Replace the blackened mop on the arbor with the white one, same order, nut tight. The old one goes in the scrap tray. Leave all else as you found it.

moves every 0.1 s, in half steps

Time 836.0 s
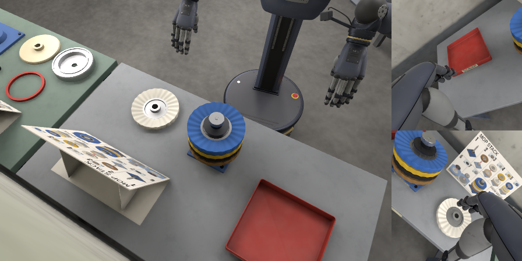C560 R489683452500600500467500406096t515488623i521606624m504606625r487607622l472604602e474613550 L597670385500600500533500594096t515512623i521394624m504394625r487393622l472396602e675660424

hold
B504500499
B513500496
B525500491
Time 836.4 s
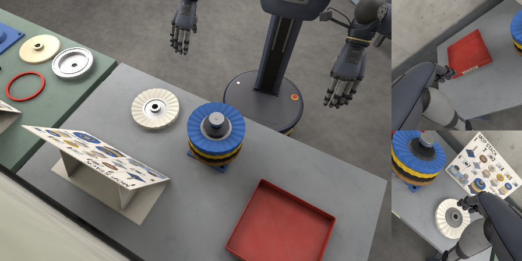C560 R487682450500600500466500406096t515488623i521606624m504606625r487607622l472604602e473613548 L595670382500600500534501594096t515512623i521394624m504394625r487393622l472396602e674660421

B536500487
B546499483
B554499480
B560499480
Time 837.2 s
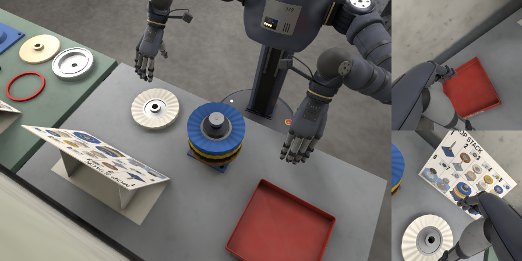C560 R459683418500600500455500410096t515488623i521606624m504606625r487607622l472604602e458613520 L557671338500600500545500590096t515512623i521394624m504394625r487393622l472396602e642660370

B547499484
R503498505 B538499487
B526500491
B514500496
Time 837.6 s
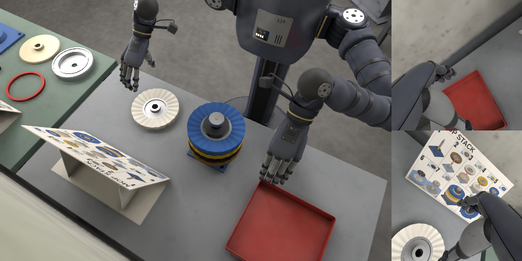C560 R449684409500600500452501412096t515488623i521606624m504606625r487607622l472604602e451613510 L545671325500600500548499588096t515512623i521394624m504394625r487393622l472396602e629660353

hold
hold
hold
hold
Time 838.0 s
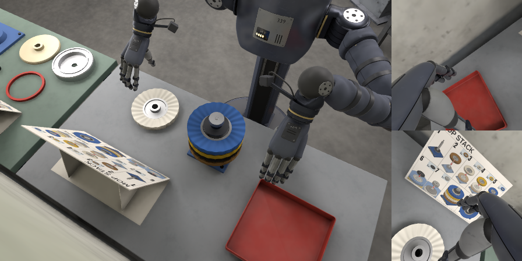C560 R450683410500600500452500412096t515488623i521606624m504606625r487607622l472604602e451613509 L545670326500600500548500588096t515512623i521394624m504394625r487393622l472396602e628660351

L499502496
hold
hold
hold
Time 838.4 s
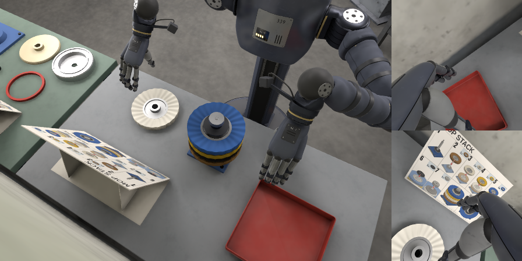C560 R449683410500600500452500412096t515488623i521606624m504606625r487607622l472604602e451613509 L545670326500600500548500588096t515512623i521394624m504394625r487393622l472396602e628660352

hold
Li501500500r500508501l500501501
Li502500500m501500500r500538496l502520507
Li502500500m502500500r502562471l505552498
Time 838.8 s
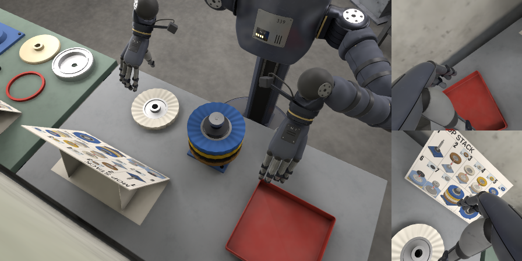C560 R449683410500600500452500412096t515488623i521606624m504606625r487607622l472604602e451613509 L545670326500600500548500588096t515512623i522395624m505394625r487421621l473409608e628660352

Lr502552451l507562471
Lr503525452l505540452
hold
Ll500499483
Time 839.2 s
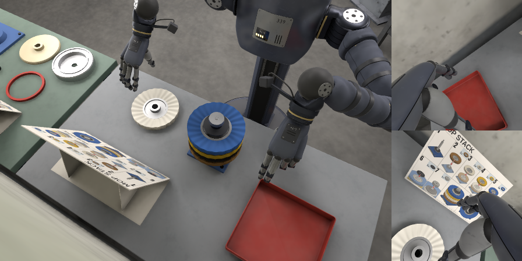C560 R449683410500600500452500412096t515488623i521606624m504606625r487607622l472604602e451613509 L545670326500600500548500588096t515512623i523394624m506394625r490460569l479462564e628660352

Ll501500498
Ll501500498
Ri501500500r500492501l500499501 Lr500499499
Ri502500500m501500500r500462496l502480507
Rm502500500r502438471l505448498 Ll500499499
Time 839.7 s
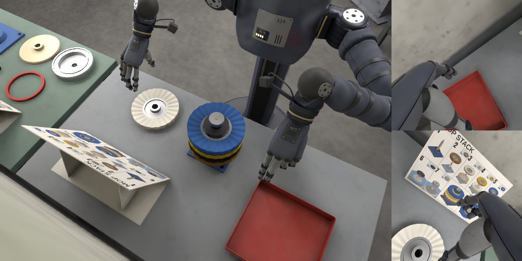C560 R449683410500600500452500412096t515488623i523605624m505606625r487579621l473591608e451613509 L545670326500600500548500588096t515512623i523394624m506394625r490460566l479462560e628660352

Ri502500500m502500500r502448450l507438471
Rr503476452l505461452
Rr501496474l502488464
Rl500501484
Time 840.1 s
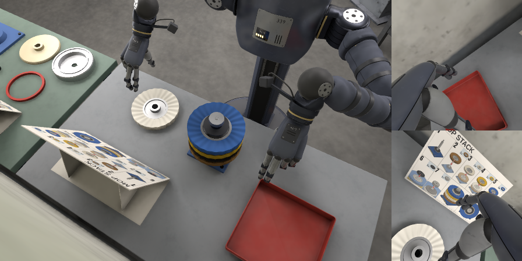C560 R449683410500600500452500412096t515488623i524605624m506606625r490540568l479539563e451613509 L545670326500600500548500588096t515512623i523394624m506394625r490460566l479461559e628660352

Rr500500498
Rr500500499l500501497
R497498504500502500500l500500498
R490496508500504500500
R485496516498506500500
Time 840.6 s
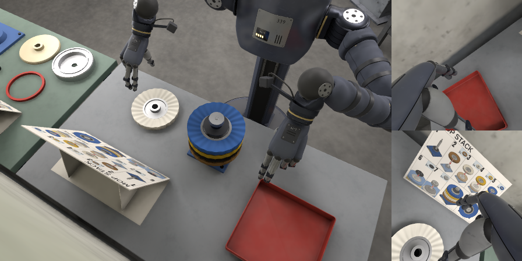C560 R449683410500600500451500413096t515488623i524605624m506606625r490540566l478539560e451614510 L545670326500600500548500588096t515512623i523394624m506394625r490460566l479461559e628660352

R480494521498510502500
R475492524498512502500
R472494530498512500500
R472496534498514500500
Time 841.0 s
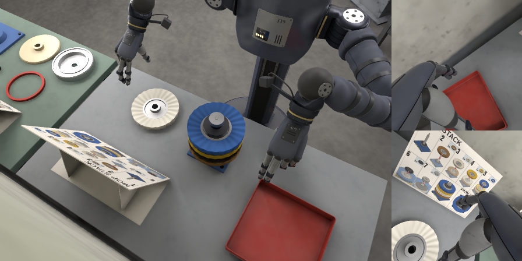C560 R444682415500600498445498417096t515488623i524605624m506606625r490540566l478539560e451618517 L545670326500600500548500588096t515512623i523394624m506394625r490460566l479461559e628660352

R473496536498516498500e502528537
R475498536498518498500e500536536
R475502536498516498500e498542534
R480506533499516496500e496548532
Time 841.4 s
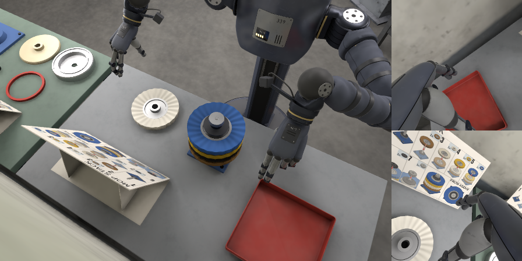C560 R437681424501600496434498425096t515488623i524605624m506606625r490540566l478539560e451626525 L545670326500600500548500588096t515512623i523394624m506394625r490460566l479461559e628660352

R485508528497514493500e495552528
R490512523497512493500e492556521
R495514517499512494500e489558514
R502514511499510494500e487558504
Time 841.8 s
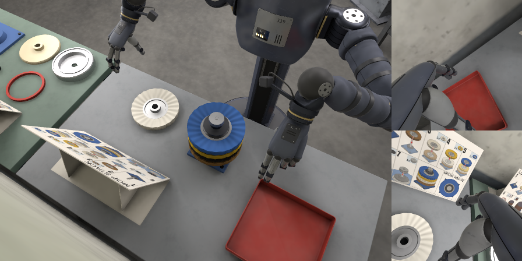C560 R435683428506600493427500431096t515488623i524605624m506606625r490540566l478539560e449638530 L545670326500600500548500588096t515512623i523394624m506394625r490460566l479461559e628660352

R508514501501506494500e484558499
R511512494501502494500e482554489
R514510488e479554480
R517506485502500498500e478548476
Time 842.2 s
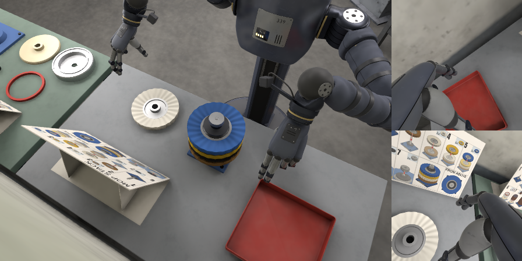C560 R437686428510599493425503434096t515488623i524605624m506606625r490540566l478539560e445650528 L545670326500600500548500588096t515512623i523394624m506394625r490460566l479461559e628660352

R520504481502498500500e477538468
R520500477504496501500e480534464
R520496477504496503500e481526460
R520492477503496505500
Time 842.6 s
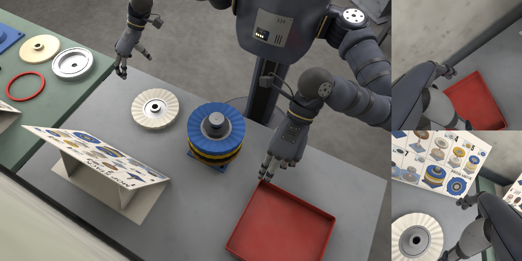C560 R442686423509599495426504433096t515488623i524605624m506606625r490540566l478539560e441657520 L545670326500600500548500588096t515512623i523394624m506394625r490460566l479461559e628660352

R520490479503496505500
R518490481503496507500e484508463
R515488482503496507500
R513486484503496507500
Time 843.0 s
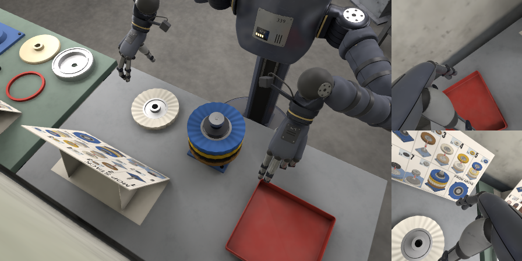C560 R445684419505600498428502431096t515488623i524605624m506606625r490540566l478539560e438661511 L545670326500600500548500588096t515512623i523394624m506394625r490460566l479461559e628659352

R510490488503496507500e493480481 Le500500498
R508492491503498507500e496472489 Le500500498
R507492495e496488489
R505496497502498502500e495500491
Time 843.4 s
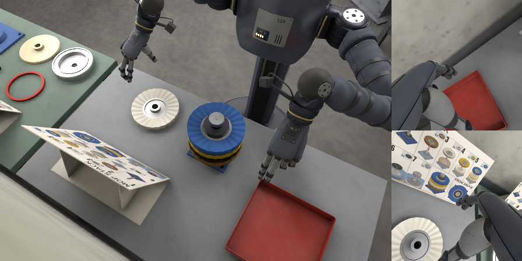C560 R447682417501600500429500429096t515488623i524605624m506606625r490540566l478539560e437658507 L545670326500600500548500588096t515512623i523394624m506394625r490460566l479461559e629660352

Re499498496
R500498500
hold
hold
hold
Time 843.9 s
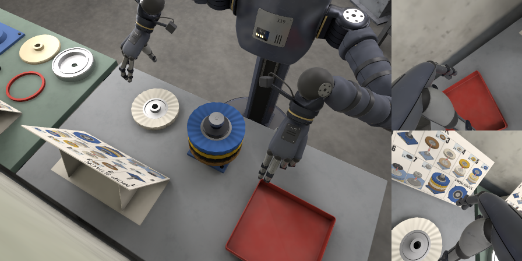C560 R447682417500600500430500429096t515488623i524605624m506606625r490540566l478539560e437658507 L545670326500600500548500588096t515512623i523394624m506394625r490460566l479461559e628659352

R514500490500506500500t500508501i500489501m500492500 L508500503t500492501i500511501m500508500
R530498481500514500500t500512501i500485501m500488500 L517502505500498500500t500488501i500515501m500512500
R553496465500522500500t500513501i500487500m500488500 L533504510500496500500t500487501i501513500m500512500
R572494450500530500500t500512500i500489500m500488500e487496370 L546506514500494500500t500488500i501511500m500512500
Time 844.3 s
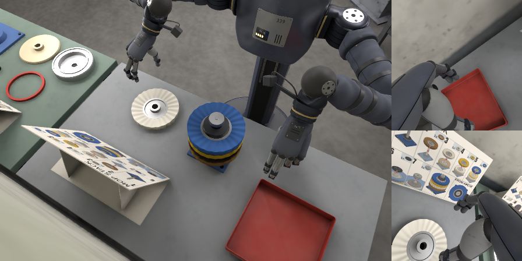C560 R452681414500600500425500434082t515497624i524592626m506597625r490540566l478539560e435658496 L548670327500600500547500588082t515503624i523408625m506403625r490460566l479461559e632660352

R585492442500534500500t500511500i500495500m500488500 L558506518500494500500t500487500i500512500m500512500
R588492440500534500500t500505500i500495500m500495500e516448354 L565508522502494500500t500488500i500505500m500512500
R587494442502536500500t500501500i499500500e529406373 L569508524502492500500t500495500i500505500m500505500
R585494446502536500500t500506500i500496500m500498500r500500499e547394382 L568506526500492500500t500497500m500504500
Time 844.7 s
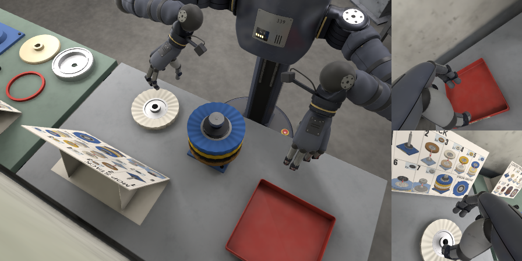C560 R473680400500600500409500459062t515508624i524584625m506586625r490540566l478539560e438647465 L562672332500600500542500591054t515487624i524418625m506419625r490460566l479461559e645662356

R585496446500536500500t500502500i500499500r500500499e560408389 L569508524500492500500t500495500i500505500
R585496444498536500500t500505500i500497500m500497500e573418395 L567512522500492498500t500498500i500501500
R585498442500536500500t500499500i500501500m500499500r500500501e586422402 L565516522500492498500t500495500i500503500m500504500
R585498442500536498500e599424414 L563518523502492500500t500501500i500499500m501500500
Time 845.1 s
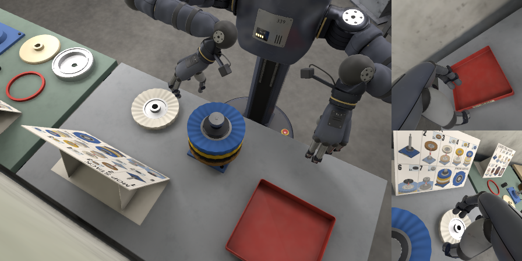C560 R492680388499600500401500485056t515512624i524582625m506583625r490540566l478539560e455628441 L577675338500600499536501593047t515484624i524422625m506421625r490460566l479461559e659662363

R585498446498536498500i500501500e604432427 L553524520502492500500
R578498451498532500500e606442440 L542528516500492500500i500498500
R558500461500524500500e587456458 L525524508500494500500
R537500474500516500500e559472478 L509518504
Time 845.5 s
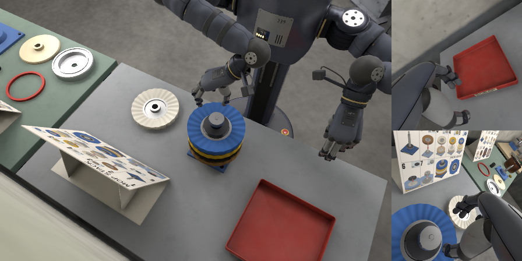C560 R508679378499600500400499509058t515511624i524583625m506583625r490540566l478539560e477615428 L587680341499600500530501595050t515485624i524421625m507420625r490460566l479461559e670662371

R514500488e528486491
R502500498e506496501
L498500502
hold
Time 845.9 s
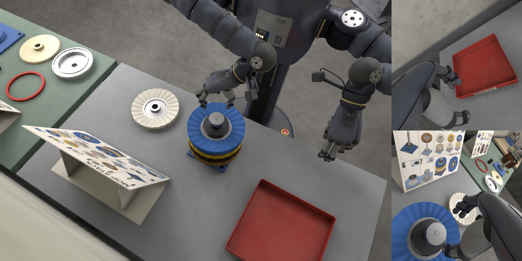C560 R510679376500600500401500513058t515511624i524583625m506583625r490540566l478539560e481614427 L587682341500600500530500595050t515485624i524421625m507420625r490460566l479461559e670662371

hold
R500504498500506500500e504496499
R500510498500514500500e513494496
R501518496500522500500e524492492
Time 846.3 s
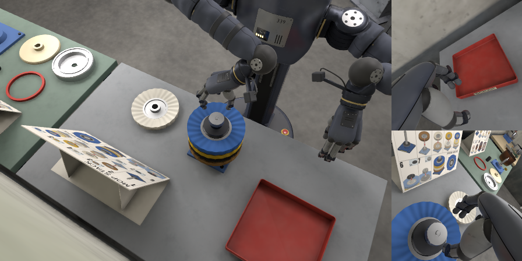C560 R511680376500600500401500516058t515511624i524583625m506583625r490540566l478539560e482613427 L587682341500600500530500595050t515485624i524421625m507420625r490460566l479461559e670662371

R501526494500530500500e529496487
R503532492500532500500e524508482
R503536494500532500500e514522478
R501542496500528500500e508528479
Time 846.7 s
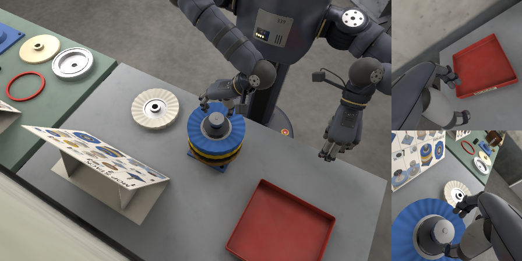C560 R511687374500600500408500540058t515511624i524583625m506583625r490540566l478539560e488615423 L587682341500600500530500595050t515485624i524421625m507420625r490460566l479461559e670662371

R498548498500522500500
R500544500500518500500e495534483
R500536500498514500500t500504500i500496500m500496500e492530486
R500520500498516500500t500505500i500495500m500495500e495520491
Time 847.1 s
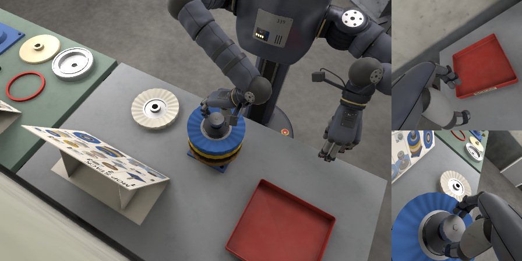C560 R511697374500600500415500553056t515511624i524582625m506582625r490540566l478539560e488622419 L587682341500600500530500595050t515485624i524421625m507420625r490460566l479461559e670662371

R500506500500518500500t500505500i500495500m500495500e493518495
R500500500500512500500t500504500i500495500m500495500
Rt500504500i500495500m500498500
Rt500499500i500498500m500500499
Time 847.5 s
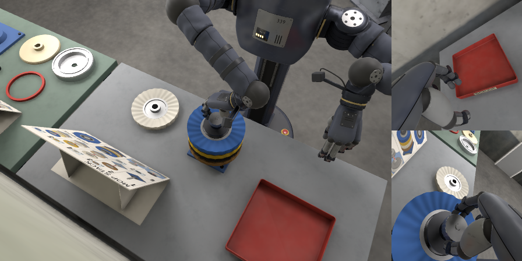C560 R511697374500600500420500560047t515515625i524577626m506578626r490540566l478539560e487624418 L587682341500600500530500595050t515485624i524421625m507420625r490460566l479461559e670662371

Rt501512498i499495499m500494498r500500498l501500499
R500500500500492498500t502525495i499489498m500487497r500500497l501500497
R500498500500454498500t503534490i498483496m500483495r500500497
R500498500500414500500r500500497l501500497
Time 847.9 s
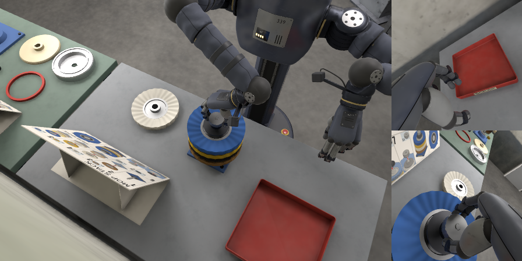C560 R511698374501600500408500540043t520518624i523576625m505576625r490540563l479539557e486623419 L587682341500600500530500595050t515485624i524421625m507420625r490460566l479461559e670662371

R500498500500396502500t498533490i499481496m500482495r500500497
R498498500500390500500t495533490m501483495r500500497l501501498e458470541
R498498500500390500500t495533490r500500497l500500498
R498498502500392500500
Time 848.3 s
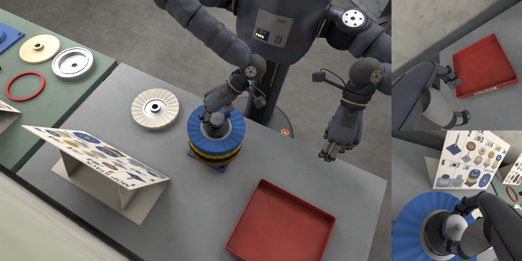C560 R511697374500600500405500469042t516518624i525574625m506576625r490540560l479540554e477618427 L587682341500600500530500595050t515485624i524421625m507420625r490460566l479461559e670662371

R498498502500392500500i498484496r500501497l500500498e426496562
R498498502498392500500
R498498502498392500500e420518575
R496498501500394500500t501535489r499501499l500501499
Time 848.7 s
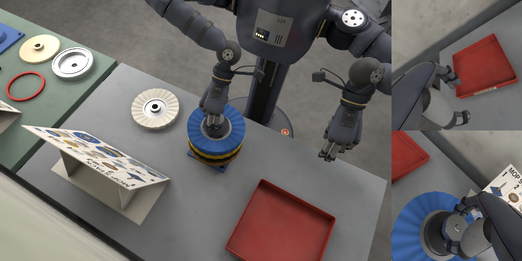C560 R512697374500600500459500409043t515517624i525574625m507576625r490541558l479540552e460619441 L587682341500600500530500595050t515485624i524421625m507420625r490460566l479461559e670662371

R496498501500404500500e444522565
R496498499500416498500e462510552
R494498499500424498500t502534490r500501499l500501499
R494498499498430498500
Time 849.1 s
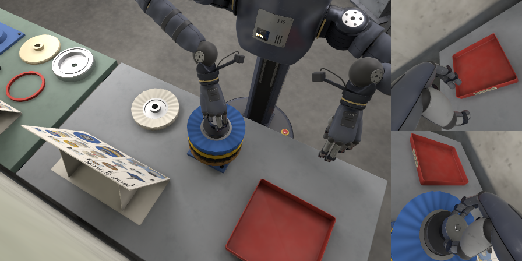C560 R512697374499600500532501405043t515518624i525574625m507576625r490542557l478541551e451623451 L587682341500600500530500595050t515485624i524421625m507420625r490460566l479461559e670662371

R494498497498434498500
R494498497500436498500e473566501
R496498497500434498500
R496498497500428498500
